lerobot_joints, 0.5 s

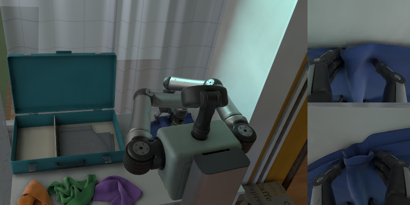R joints 98 11 -128 58 -63 25 -130, 666 -169 21, 0 -1 -100, 0 -100 1, 72, tips 0 -41 144, 23 48 147, 0 48 147, -23 47 147. L joints 97 -17 -114 72 -66 15 88, 474 -155 20, 0 -1 -100, 4 100 -1, 73, tips 0 43 145, 23 -47 147, 0 -48 147, -23 -48 147. Torso joints 665. Base. Camera -734 599 1320, 73 -35 -59, -34 -93 13
{"right_j1.pos": 98.2, "right_j2.pos": 11.4, "right_j3.pos": -127.7, "right_j4.pos": 57.9, "right_j5.pos": -62.9, "right_j6.pos": 24.7, "right_j7.pos": -130.1, "right_grip.pos": 57, "right_thumb_x.pos": 0.0, "right_thumb_y.pos": -41.4, "right_thumb_z.pos": 144.3, "right_index_x.pos": 23.0, "right_index_y.pos": 47.9, "right_index_z.pos": 146.6, "right_middle_x.pos": 0.0, "right_middle_y.pos": 47.8, "right_middle_z.pos": 146.9, "right_ring_x.pos": -23.0, "right_ring_y.pos": 47.2, "right_ring_z.pos": 146.8, "left_j1.pos": 97.5, "left_j2.pos": -16.8, "left_j3.pos": -114.4, "left_j4.pos": 71.8, "left_j5.pos": -65.8, "left_j6.pos": 14.7, "left_j7.pos": 87.9, "left_grip.pos": 58, "left_thumb_x.pos": 0.0, "left_thumb_y.pos": 42.9, "left_thumb_z.pos": 144.8, "left_index_x.pos": 23.0, "left_index_y.pos": -46.5, "left_index_z.pos": 146.9, "left_middle_x.pos": 0.0, "left_middle_y.pos": -47.9, "left_middle_z.pos": 146.8, "left_ring_x.pos": -23.0, "left_ring_y.pos": -48.4, "left_ring_z.pos": 146.7, "t1.pos": 665.2, "forward.pos": 0.0, "left.pos": 0.0, "turn_left.pos": 0.0}

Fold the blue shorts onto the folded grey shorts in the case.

{"right_j1.pos": 97.8, "right_j2.pos": 11.3, "right_j3.pos": -127.8, "right_j4.pos": 57.5, "right_j5.pos": -62.6, "right_j6.pos": 25.0, "right_j7.pos": -130.3, "right_grip.pos": 18, "right_thumb_x.pos": 0.0, "right_thumb_y.pos": -16.0, "right_thumb_z.pos": 141.3, "right_index_x.pos": 23.0, "right_index_y.pos": 26.6, "right_index_z.pos": 145.2, "right_middle_x.pos": 0.0, "right_middle_y.pos": 26.6, "right_middle_z.pos": 145.4, "right_ring_x.pos": -23.0, "right_ring_y.pos": 26.2, "right_ring_z.pos": 145.4, "left_j1.pos": 97.1, "left_j2.pos": -17.0, "left_j3.pos": -114.8, "left_j4.pos": 71.3, "left_j5.pos": -65.7, "left_j6.pos": 14.9, "left_j7.pos": 87.6, "left_grip.pos": 27, "left_thumb_x.pos": 0.0, "left_thumb_y.pos": 22.8, "left_thumb_z.pos": 142.1, "left_index_x.pos": 23.0, "left_index_y.pos": -30.6, "left_index_z.pos": 145.8, "left_middle_x.pos": 0.0, "left_middle_y.pos": -29.6, "left_middle_z.pos": 145.5, "left_ring_x.pos": -23.0, "left_ring_y.pos": -30.3, "left_ring_z.pos": 145.3, "t1.pos": 664.5, "forward.pos": 0.0, "left.pos": 0.1, "turn_left.pos": 0.0}
